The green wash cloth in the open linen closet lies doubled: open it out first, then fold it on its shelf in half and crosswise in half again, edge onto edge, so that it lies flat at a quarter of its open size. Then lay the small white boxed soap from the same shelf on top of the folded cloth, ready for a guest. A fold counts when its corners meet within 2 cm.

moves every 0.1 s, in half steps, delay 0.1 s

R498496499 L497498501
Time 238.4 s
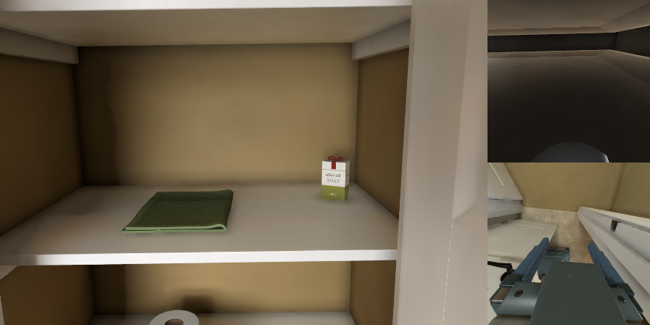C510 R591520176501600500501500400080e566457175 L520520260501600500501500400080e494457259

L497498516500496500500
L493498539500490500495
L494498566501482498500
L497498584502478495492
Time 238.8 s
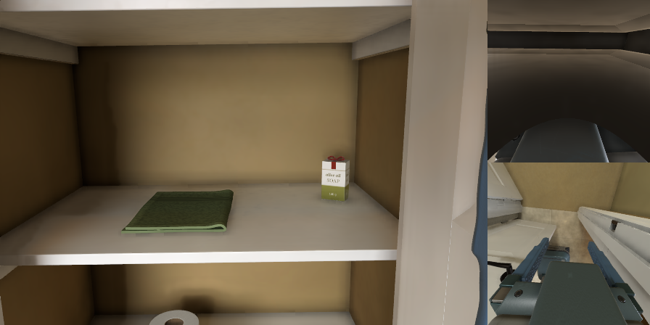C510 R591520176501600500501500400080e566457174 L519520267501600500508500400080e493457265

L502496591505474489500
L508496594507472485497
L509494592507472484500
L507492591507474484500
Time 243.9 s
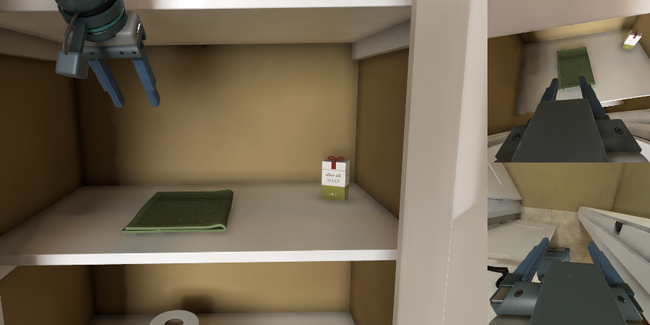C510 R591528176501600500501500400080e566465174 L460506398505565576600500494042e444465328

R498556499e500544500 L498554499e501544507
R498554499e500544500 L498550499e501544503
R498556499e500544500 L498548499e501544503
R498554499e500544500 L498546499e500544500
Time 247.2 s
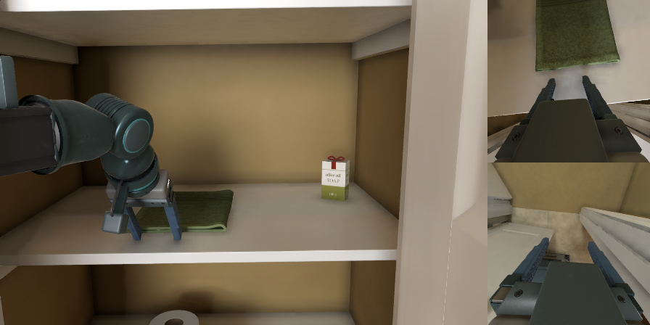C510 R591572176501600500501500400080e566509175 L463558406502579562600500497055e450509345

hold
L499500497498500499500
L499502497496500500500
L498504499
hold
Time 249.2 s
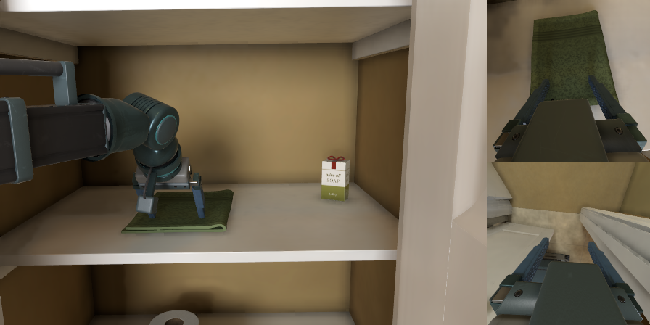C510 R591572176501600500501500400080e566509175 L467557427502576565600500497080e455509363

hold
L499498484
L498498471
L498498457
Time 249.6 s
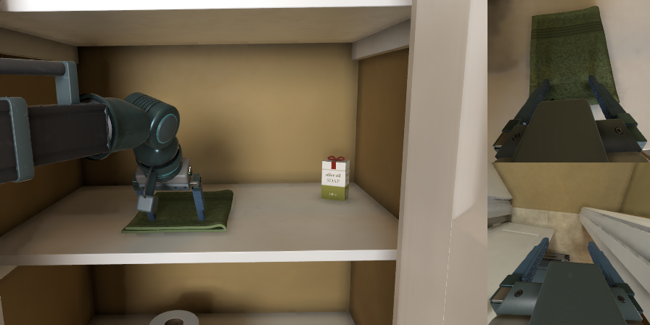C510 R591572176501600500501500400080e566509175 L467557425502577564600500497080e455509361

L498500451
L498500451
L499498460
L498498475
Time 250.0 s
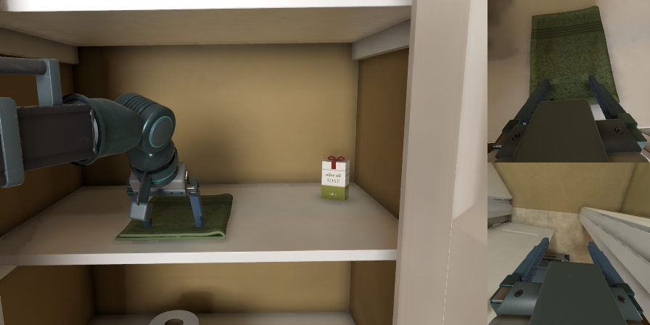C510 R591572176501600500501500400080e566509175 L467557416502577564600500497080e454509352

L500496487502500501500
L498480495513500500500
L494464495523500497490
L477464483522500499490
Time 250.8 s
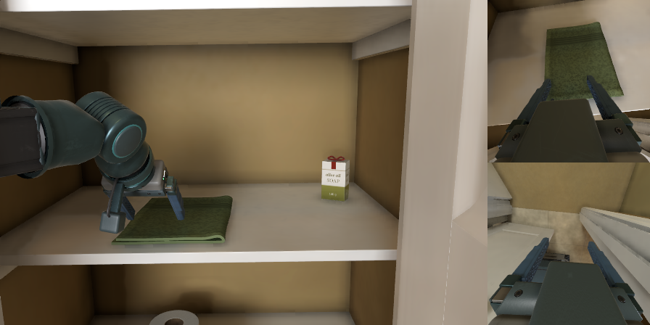C510 R591572176501600500501500400080e566509175 L458550407502566575600500497066e443509336

L446504464496500500469
L464506477
L483504488497500501500
L494500495
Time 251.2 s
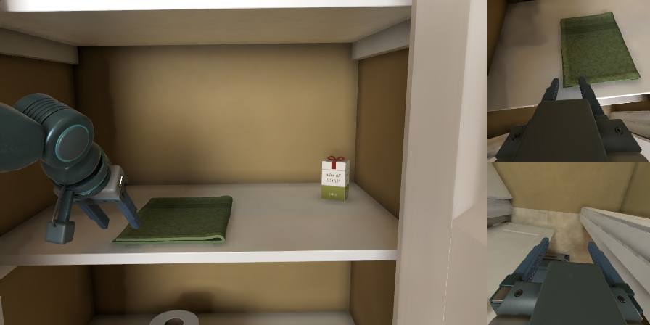C510 R591572176501600500501500400080e566509175 L448552401502568573600500497036e436509331

hold
hold
hold
L499496517501498498500
L499496532501496498500
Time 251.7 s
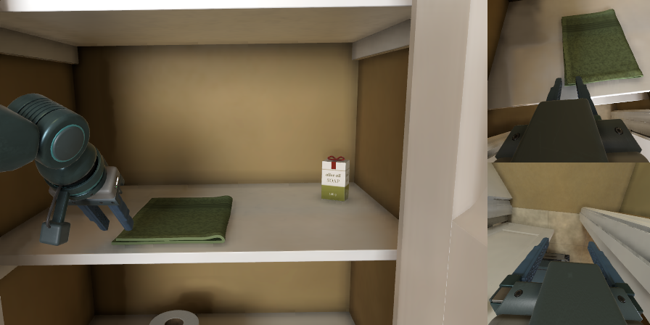C510 R591572176501600500501500400080e566509175 L448552401502568573600500497027e437509332

L498500539
L499504532496498500500
L498512519491498500500
L498520505487500500500
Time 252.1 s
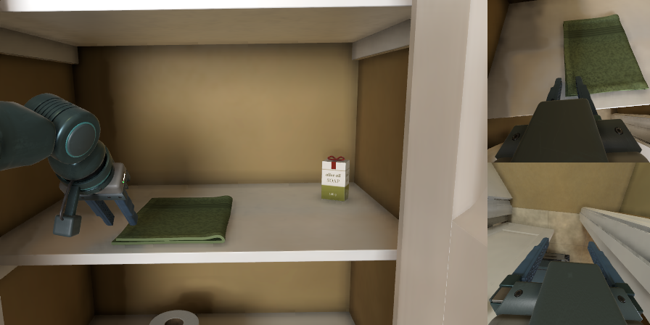C510 R591572176501600500501500400080e566509175 L448553408501569572600500499027e438509340

L498518499487500500500
L499512497489500500500
L499506497
L498502499497500501493
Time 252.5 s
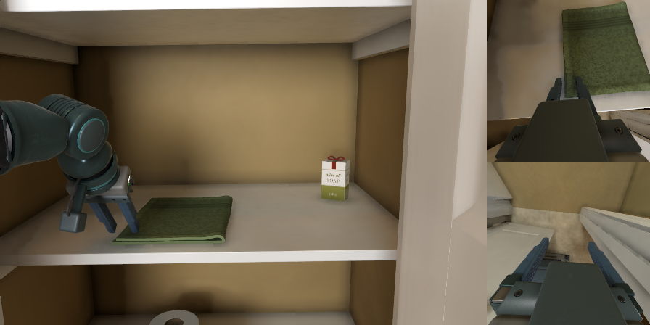C510 R591572176501600500501500400080e566509175 L448556408501575566600500499027e438509344

hold
L501498498500500500486
L503498499
L504498500500500500481
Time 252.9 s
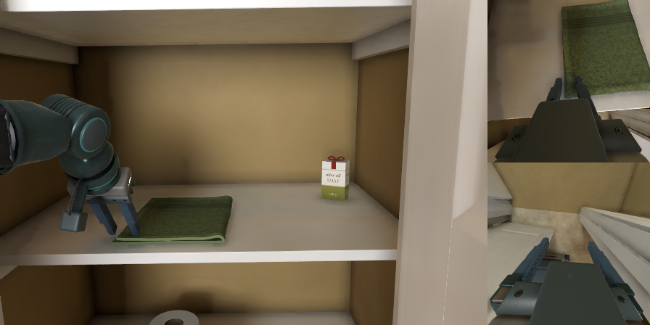C510 R591572176501600500501500400080e566509175 L448557408500576565600500499025e439509344

L504498500
L505498498500500500495
L505498498
L505498498
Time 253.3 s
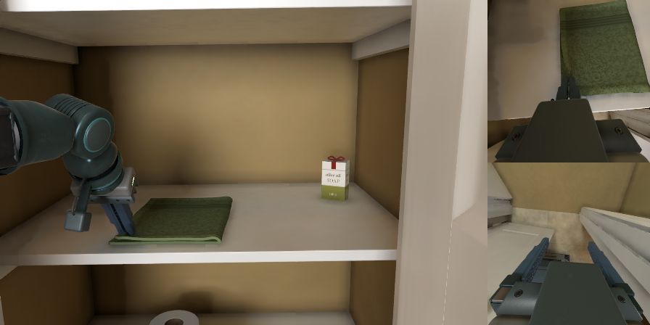C510 R591572176501600500501500400080e566509175 L449557409500576565600500499002e440509344

L505498498
L504498500
hold
hold
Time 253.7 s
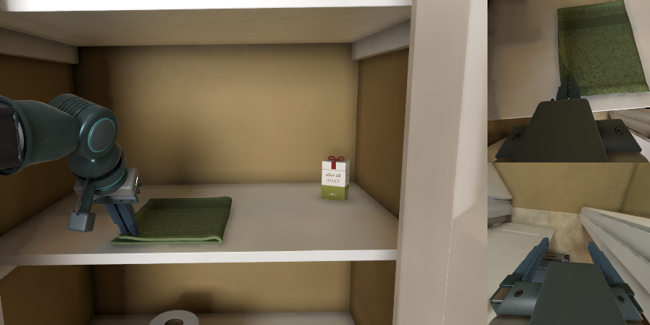C510 R591572176501600500501500400080e566509175 L451557409500576565600500499002e441509344

hold
L512484499510500498500
L529472500518500499500
L547466497522502501500
L564468499520504500500
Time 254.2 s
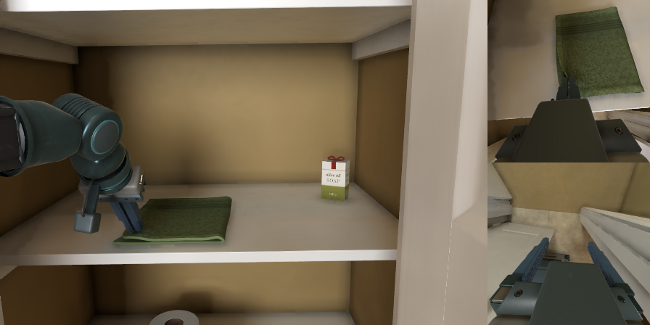C510 R591572176501600500501500400080e566509175 L455553408501571571600500499002e445509340

L575476499514512498500
L581486500507522499500
L582492498503526499500
L582494498503528499500
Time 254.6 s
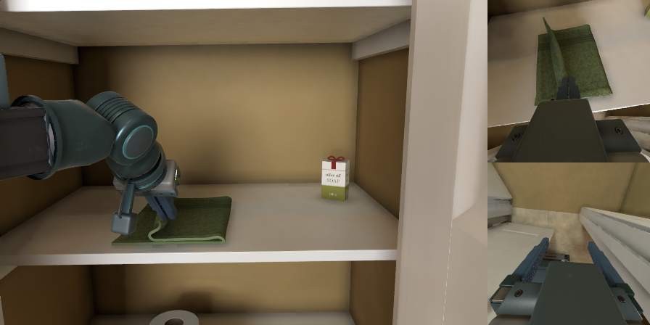C510 R591572176501600500501500400080e566509175 L472550408509565576599500488002e454509339

L582496498501530498500
L582498498500532500500
L582498498500532500500
L582498498498532499500
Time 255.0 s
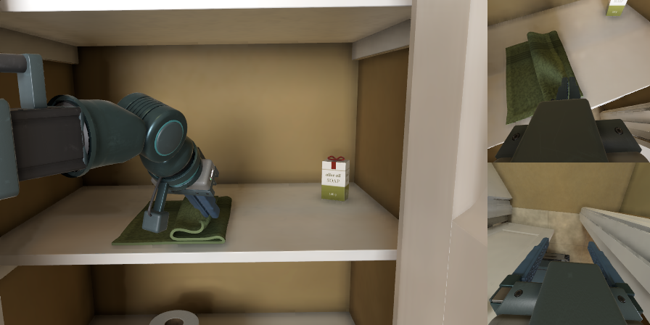C510 R591572176501600500501500400080e566509175 L490550408525564572594501467002e461509342

L580500499498532499500
L578500498498532499500
L580500497497530501500
L580502497497528501500
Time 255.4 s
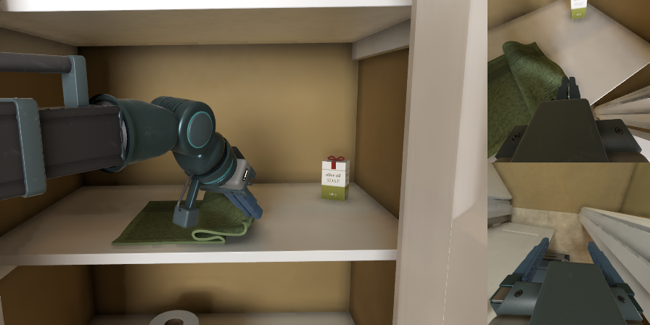C510 R591572176501600500501500400080e566509175 L507550408540565564585500447002e469509348

L580506497495528502500
L576510497494528504500
L567510498493526506500
L554508498496520505500
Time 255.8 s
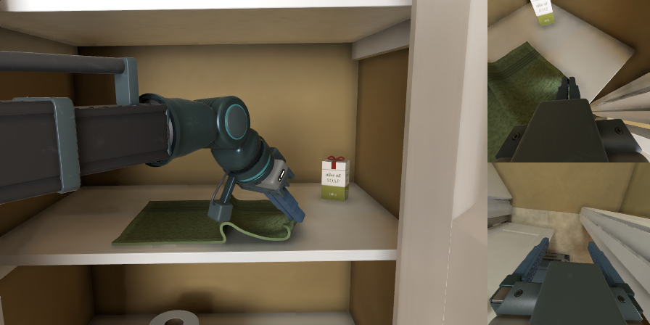C510 R591572176501600500501500400080e566509175 L524552408550569552572500431002e479509356

L532502497497512503500
L512500497
L501498498500502500500
hold
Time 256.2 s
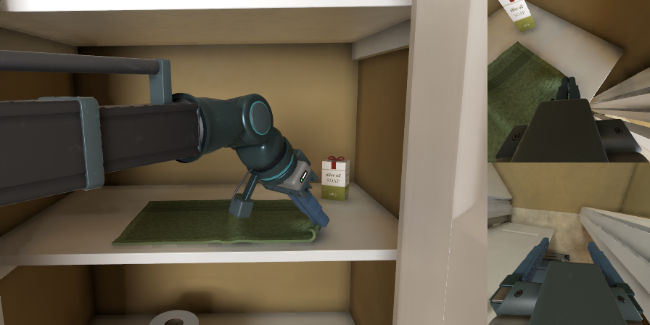C510 R591572176501600500501500400080e566509175 L531554408552571547567500426002e482509358

L498496499
hold
L498496499500500500514
L500496500
L502496501
L504496500
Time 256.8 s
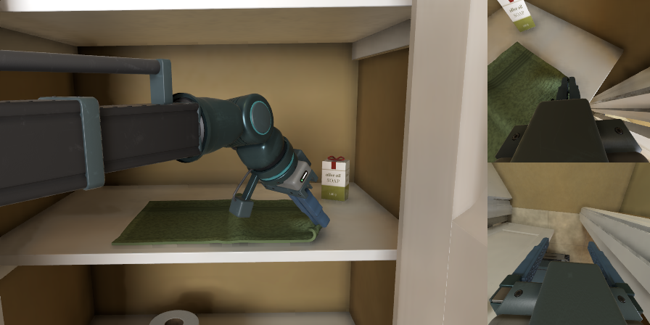C510 R591572176501600500501500400080e566509175 L531554408553571547567500425010e483509358

L508494497501500498507
L508484497505500494500
L509474500509500489508
L508464501514496484500
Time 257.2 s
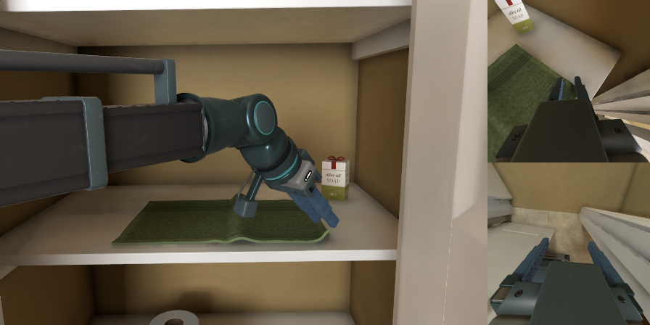C510 R591572176501600500501500400080e566509175 L533552408555568548567500425030e483509357

L508460506514490484500
L502470519512482488500
L496482529507472494500
L493490534503466497500
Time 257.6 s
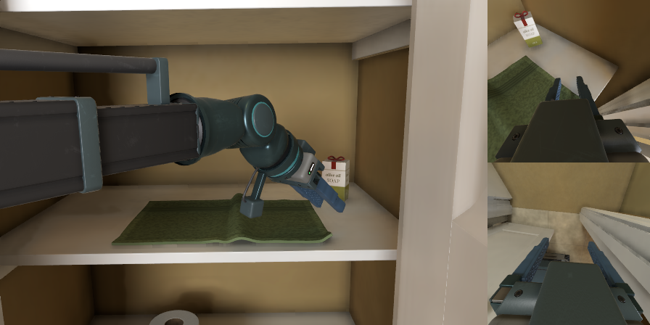C510 R591572176501600500501500400080e566509175 L534546411555559559573500432031e485509354

L494490537503464499500
L495492540503466499500
L494494543503466499500
L494496548500466500500
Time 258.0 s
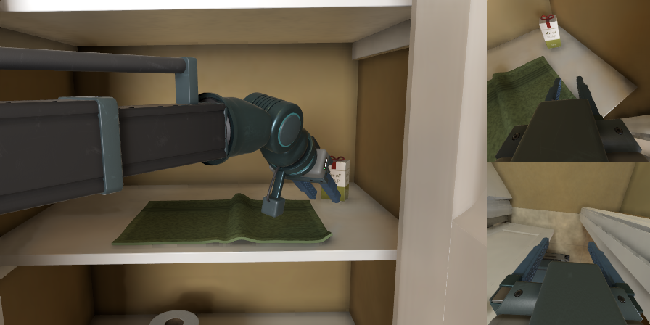C510 R591572176501600500501500400080e566509175 L533545419539557572588500453031e493509355

L497496551500466500500
L496498557498466499500
L495502564497466501500
L496508571495468502500
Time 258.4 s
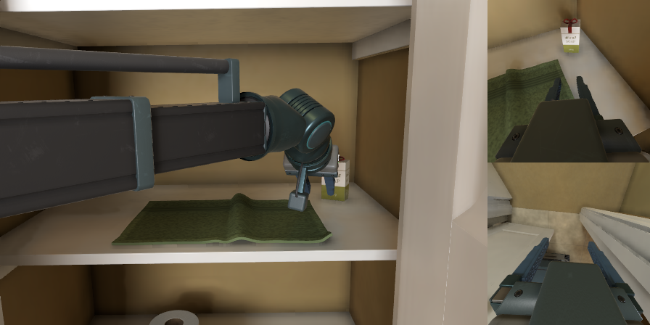C510 R591572176501600500501500400080e566509175 L533546431520558579597500476031e505509364

L498510572493470501500
L497510565491476500500
L498510554493482501500
L499504532496490500500
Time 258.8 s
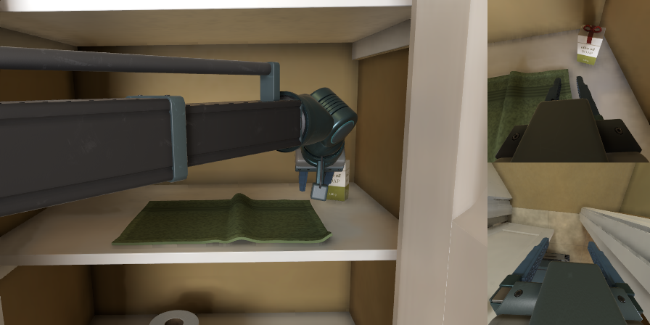C510 R591572176501600500501500400080e566509175 L533549446504563578600500496031e514509379

L500500515498496499500
hold
hold
L499496497500500500500
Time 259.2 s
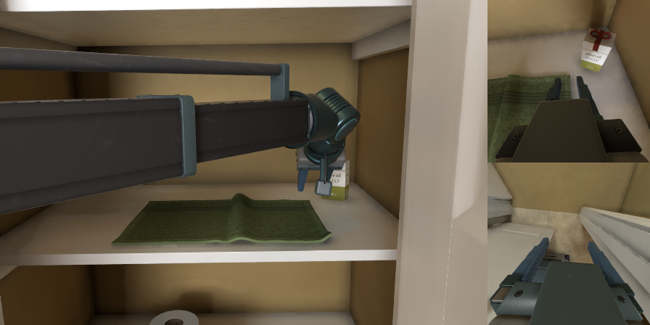C510 R591572176501600500501500400080e566509175 L533550449501564577600500499031e515509382

hold
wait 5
L493504510496500500500
L488514521489498500500
L489526519482498501500
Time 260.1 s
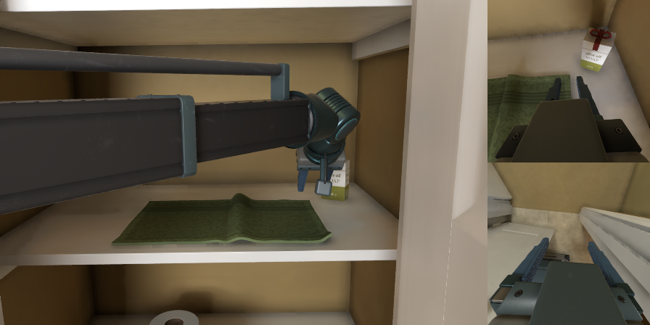C510 R591572176501600500501500400080e566509175 L532551451501566575600500499031e515509386

L494530508478500501500
L498526499480502500500
L499518497485500500500
L499508497491500500500
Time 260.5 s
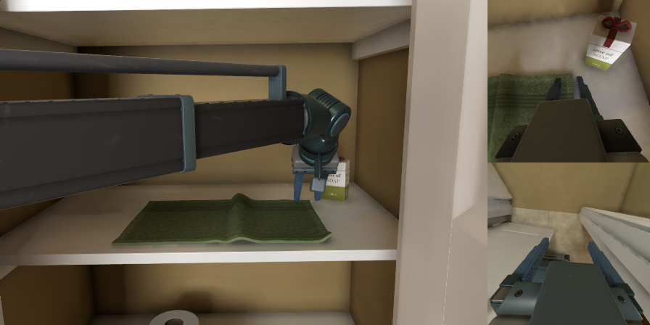C510 R591572176501600500501500400080e566509175 L531557453501576565600500499031e515509393

L496502498496500500493
hold
L494498499498500499485
L492498499
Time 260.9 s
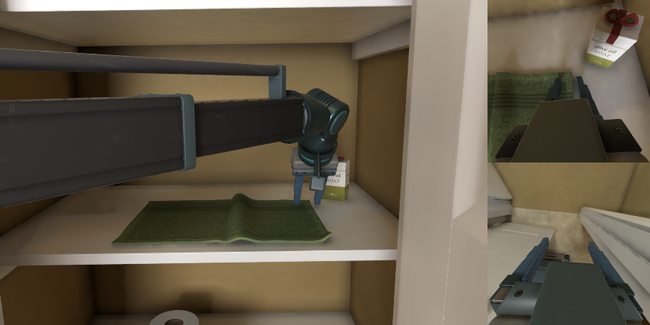C510 R591572176501600500501500400080e566509175 L531558453500578563600500499031e515509393

L492498499500500500478
L494498499
L494498499
L491498500499500497495
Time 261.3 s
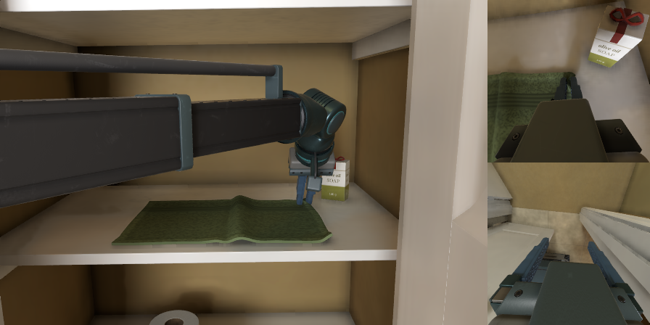C510 R591572176501600500501500400080e566509175 L529558453500578563600501499007e514509393

L489498500
L491498500
L491498500
hold
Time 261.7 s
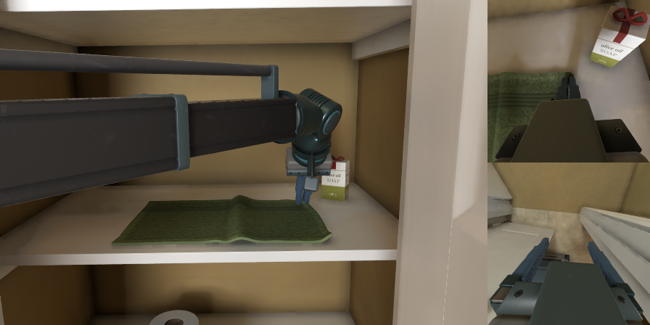C510 R591572176501600500501500400080e566509175 L528558453501578563600500499003e512509393

L494498499
hold
hold
hold
